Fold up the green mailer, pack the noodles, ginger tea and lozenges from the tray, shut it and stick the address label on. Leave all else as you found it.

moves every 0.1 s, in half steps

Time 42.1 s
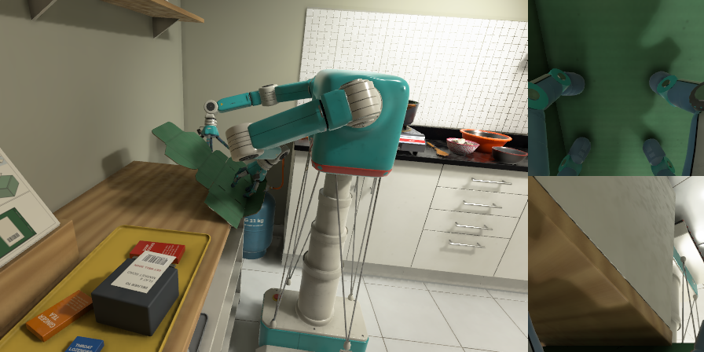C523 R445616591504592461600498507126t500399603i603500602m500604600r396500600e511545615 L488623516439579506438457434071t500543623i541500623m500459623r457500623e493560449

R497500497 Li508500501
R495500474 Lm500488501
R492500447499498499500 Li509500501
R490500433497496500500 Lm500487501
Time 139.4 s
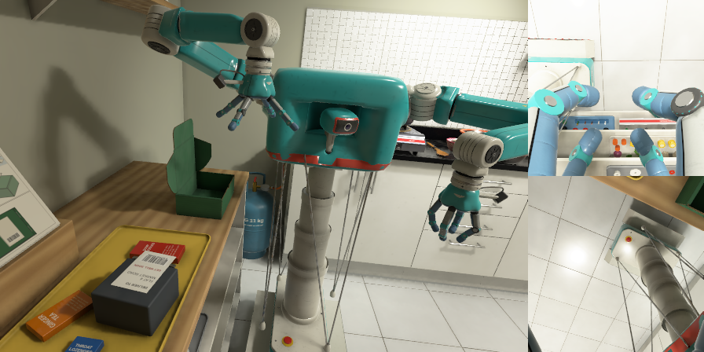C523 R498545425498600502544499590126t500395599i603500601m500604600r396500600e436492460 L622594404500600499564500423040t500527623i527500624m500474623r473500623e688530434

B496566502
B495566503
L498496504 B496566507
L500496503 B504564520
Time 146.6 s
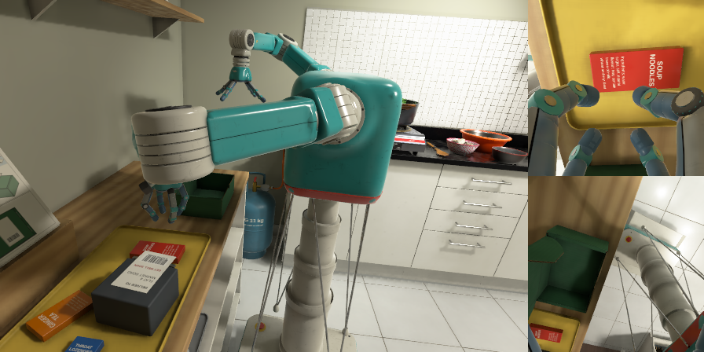C523 R482545531502600501586499449126t500395599i604500600m500604600r396500600e522492590 L449596409499600500420500440040t500527623i527500624m500473623r473500623e476532342

L452568495500486500500t500518500i518500500m500481500r482500500
L478572496501492501500t500524500i524500500m500475500r476500500
L494546500t500525499i526500499m500474499r474500499
L501514501t500517499i519500499r481500499
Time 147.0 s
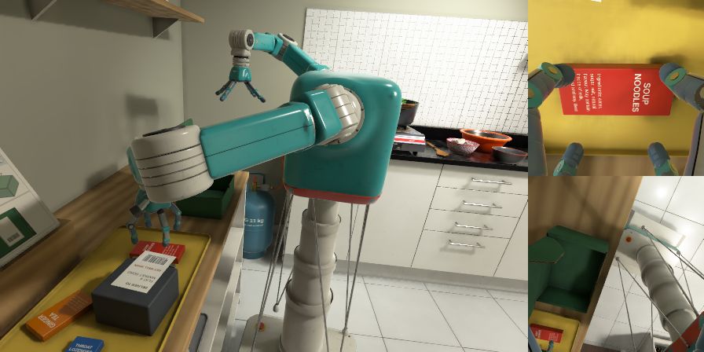C523 R482545531502600501586499448126t500395599i604500600m500604600r396500600e522493590 L442610408500600501425500434097t500556623i554500624m500446624r446500624e475539345

Lm500490499
Lt500503500
hold
R503498500
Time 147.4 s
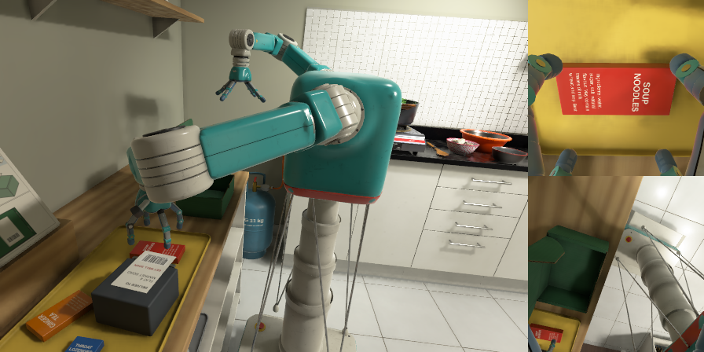C523 R482545531502600501586499449126t500395599i604500600m500604600r396500600e522493590 L442610409499600501425500434108t500561623i561500623m500440623r439500623e475540345

hold
L500510500
L499530501
L500542503500502500500
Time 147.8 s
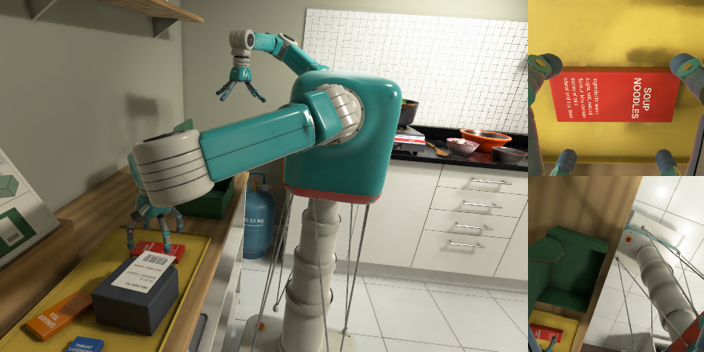C523 R482545531502600501586499449126t500395599i604500600m500604600r396500600e522493590 L442613409499600501425500434108t500561623i561500623m500439623r439500623e474541346

L501544501
L500540500
L501534501500500500500
L501524499
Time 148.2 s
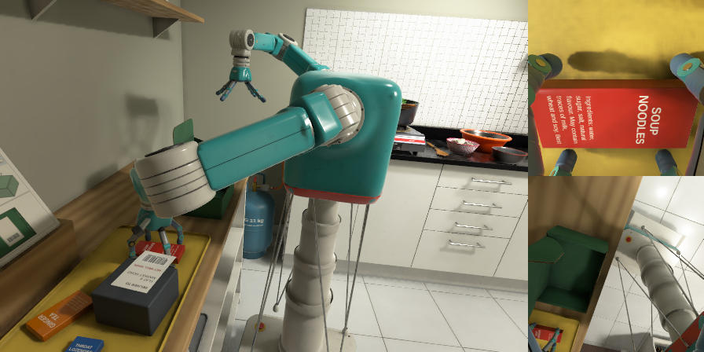C523 R482545531502600501586499448126t500395599i604500600m500604600r396500600e522493590 L442623409500600501424500434108t500561623i561500623m500439623r439500623e474547348

L501510499
hold
hold
Lt500498500i499500500m500501500r501500500
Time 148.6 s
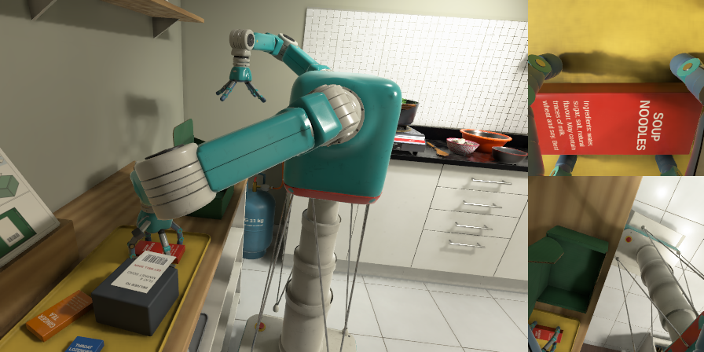C523 R482545531502600501586499448126t500395599i604500600m500604600r396500600e522493590 L442624409500600501424500435108t500561623i561500623m500439623r439500623e474547348

Lt500489500i491500500m500510500r510500500
Lt500487500i488500500m500512500r513500500
Li488500500m500512500r512500500
Lt500495500i489500500m500510500r511500500
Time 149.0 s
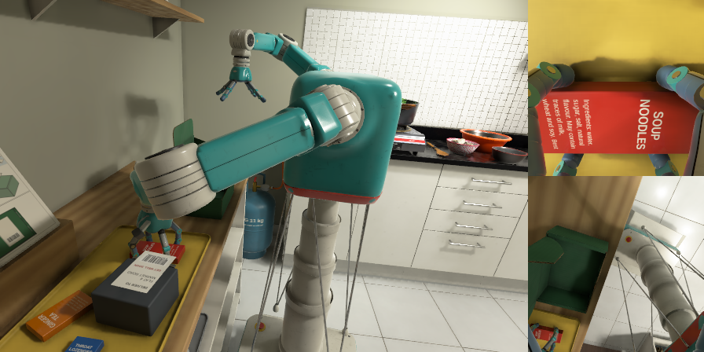C523 R482545531502600501586499448126t500395599i604500600m500604600r396500600e522493590 L442624409500600501424500435086t500549623i550500623m500450623r450500623e474547348

Lt500499500i495500500m500505500r505500500
Lt500505500i496500500m500504500r504500500
Lt500500501i489500499m500511499r511500499
Lt500493500i482500498m500517498r517500498
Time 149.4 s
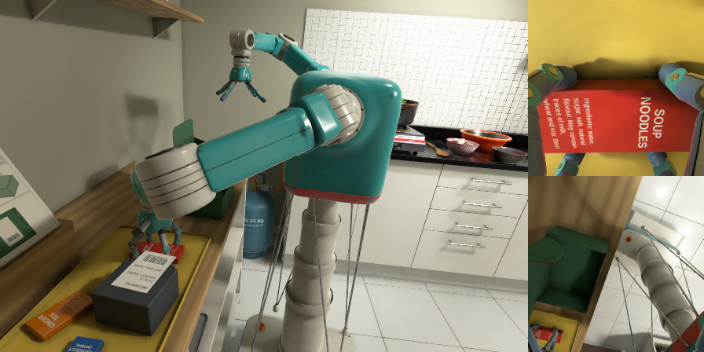C523 R482545531502600501586499448126t500395599i604500600m500604600r396500600e522493590 L442624409500600501424500435086t500552623i548500623m500453623r454500623e474547348

Li481500498m500518498r517500498
Lr515500498
L501484499i481500498
L503462500
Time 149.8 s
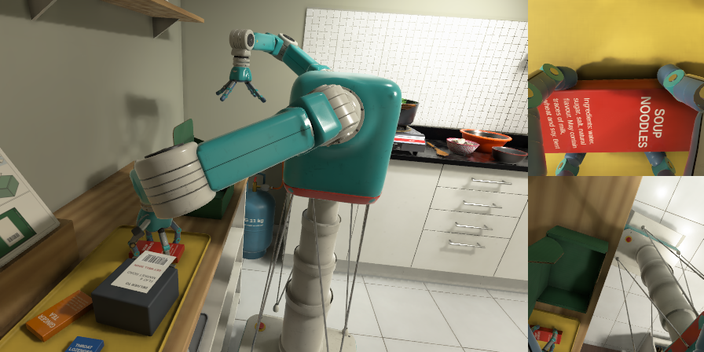C523 R482545531502600501586499448126t500395599i604500600m500604600r396500600e522493590 L442622409500600501424500435083t500550623i548500623m500454623r456500623e474547348

R501496499 L501436501i482500498
L500412500e498450486
L501402499e496444490
L503402500
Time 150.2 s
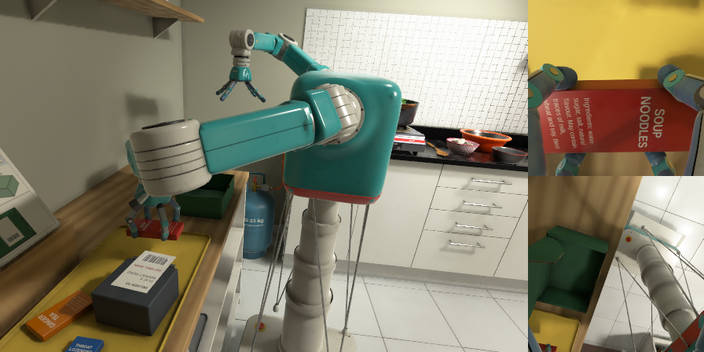C523 R482545531502600501586499448126t500395599i604500600m500604600r396500600e522493590 L442606409499600501424500435083t500550623i548500623m500454623r456500623e474537345

L503426500
L501468499
L500492500
hold
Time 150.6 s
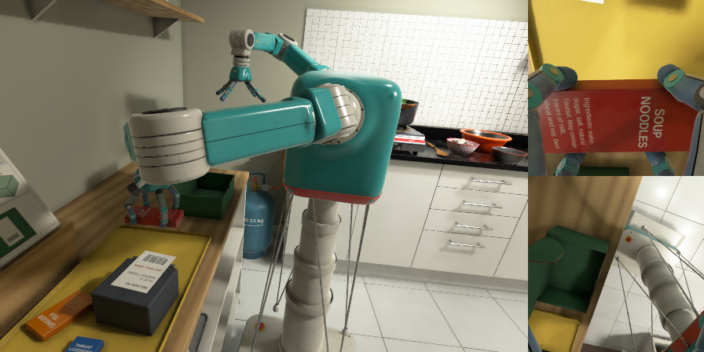C523 R482545531502600501586499448126t500395599i604500600m500604600r396500600e522493590 L442597409499600501424500435083t500550623i548500623m500454623r456500623e474533344

hold
hold
L524498541m501516498
L545498581m501516498
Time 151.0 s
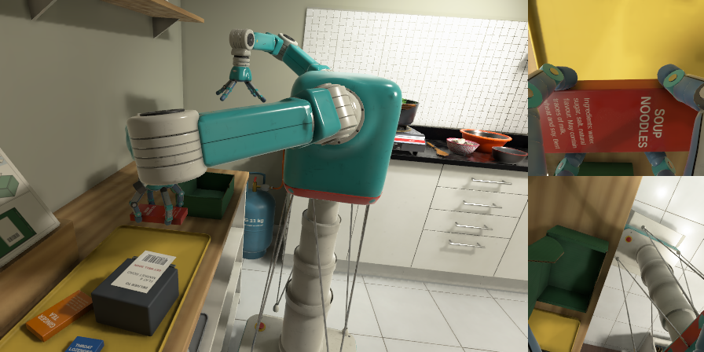C523 R482545531502600501586499448126t500395599i604500600m500604600r396500600e522493590 L445597415500600501424500435083t500550623i548500623m500454623r456500623e473534346

L553498598m502516498
L554500597m502516498
L553500595500502500500m502517498
L547498598m502517498
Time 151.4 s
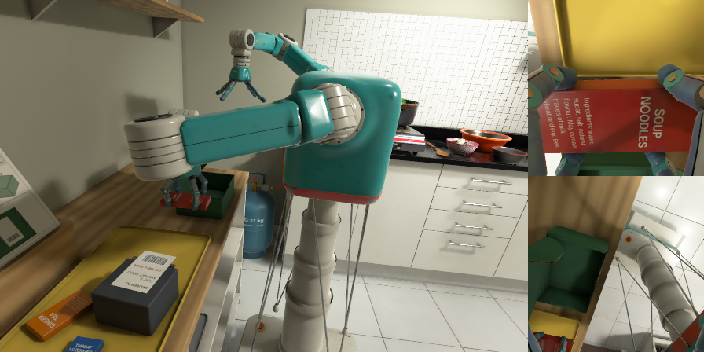C523 R482545531502600501586499448126t500395599i604500600m500604600r396500600e522493590 L457598436500600501424500435083t500550623i548500623m500454623r456500623e465539361

L537498602m502516498
L524498606m502516498e473508604
L511496607m502516498
L501494608500502500500m502516498
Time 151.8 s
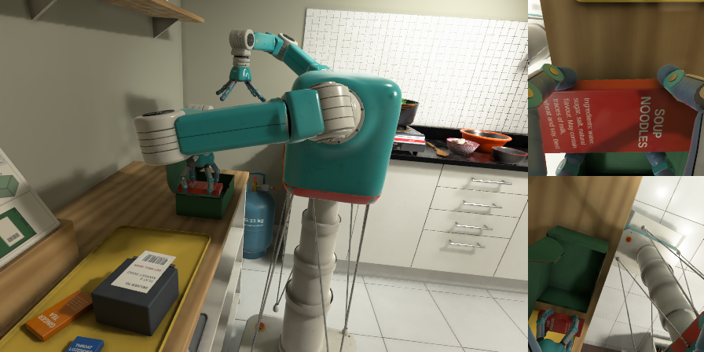C523 R482545531502600501586499448126t500395599i604500600m500604600r396500600e522492590 L461598456500600500424500435083t500550623i548500623m500454623r456500623e459541384

L497494606m502516498
L496496607m502516498
L496506605m503516498
L496520593m503516498
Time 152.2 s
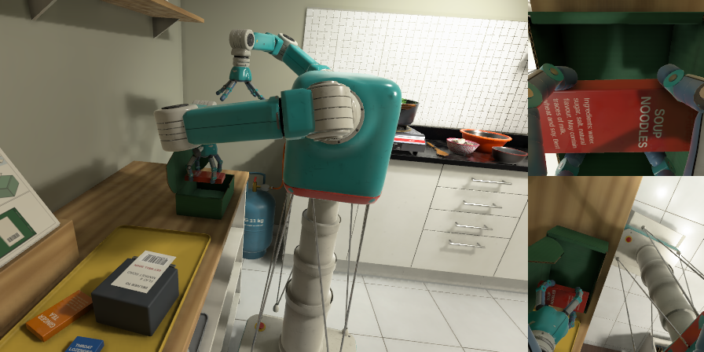C523 R482545531502600501586499448126t500395599i604500600m500604600r396500600e522492590 L460599482501600500423500436083t500550623i548500623m500454623r456500623e460542407

L499548561m503516498
L499574528m503516498
L500586508m503516498
L500584500m503516498
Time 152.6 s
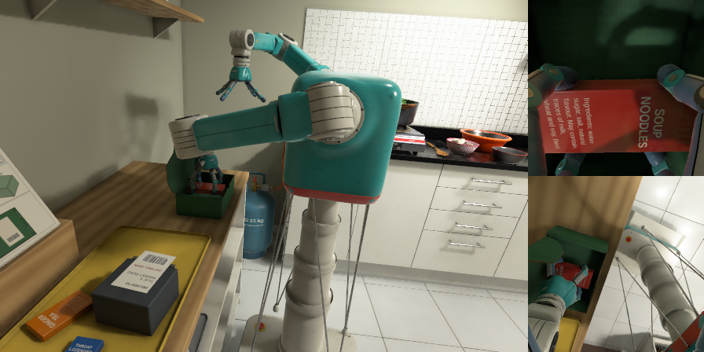C523 R482545531502600501586499448126t500395599i604500600m500604600r396500600e522492590 L459615489501600500423501436083t500550623i548500623m500454623r456500623e464549417

L501566499m503516498
L501542499m503516498
L501518499m503516498
Lm503516498
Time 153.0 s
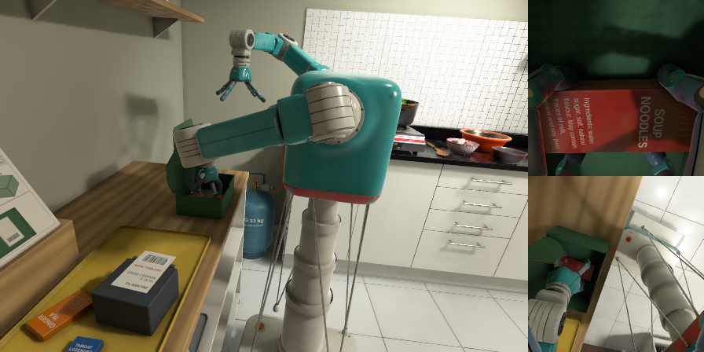C523 R482545531502600501586499448126t500395599i604500600m500604600r396500600e522492590 L459624489500600501423501436083t500550623i548500623m500454623r456500623e467555418

L501498499m503516498
Lm503516498r514500499
Lm503516498
Lm504516498
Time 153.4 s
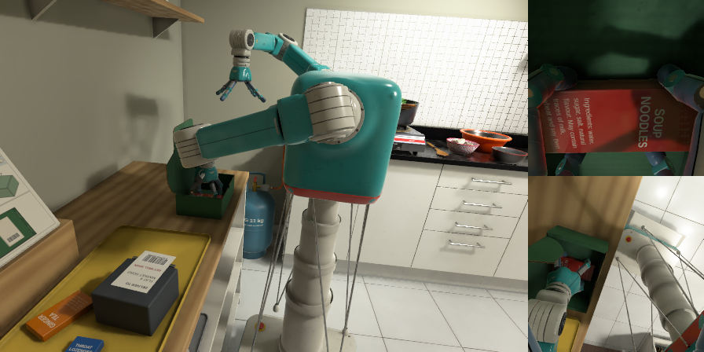C523 R482545531502600501586499448126t500395599i604500600m500604600r396500600e522492590 L459624489500600501423501436083t500550623i548500623m500454623r456500623e466555418

Lm504516498
L501494499m504516498
Lm504516498
Lm504516498
